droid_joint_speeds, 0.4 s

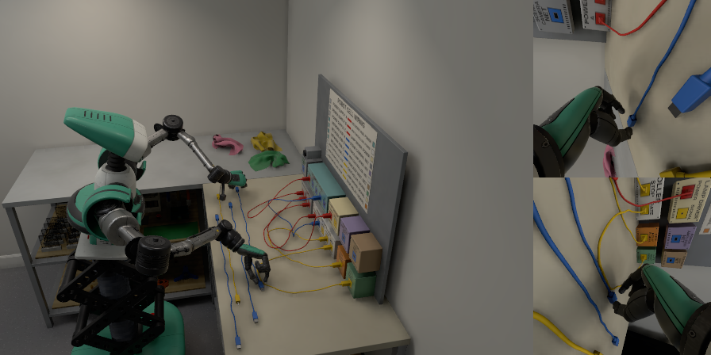R joints 112 66 -118 117 29 -79 45, 544 -371 27, 7 -70 -71, 100 9 0, 8, tips 15 30 124, 15 64 125, 7 43 74, -10 40 66, -21 39 59. L joints 118 46 -125 112 40 -86 59, 558 293 28, 2 71 -71, -100 2 0, 17, tips 15 -24 125, 15 -70 126, 6 -43 74, -10 -40 66, -22 -39 60. Torso joints 191. Base. Camera 335 -1532 1091, 17 86 -48, 98 -20 -1

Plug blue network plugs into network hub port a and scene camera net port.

[-0.06, 0.04, -0.02, 0.06, -0.08, -0.03, 0.08, 0.88, 0.000, 0.000, 0.000, 0.000, 0.000, 0.000, 0.000, 0.000, 0.000, 0.000, 0.000, 0.000, 0.000, 0.000, 0.000, -0.03, 0.00, -0.01, 0.00, -0.03, 0.01, 0.02, 0.82, 0.000, 0.000, 0.000, 0.000, 0.000, 0.000, 0.000, 0.000, 0.000, 0.000, 0.000, 0.000, 0.000, 0.000, 0.000, 0.000, 0.000, 0.000, 0.000]
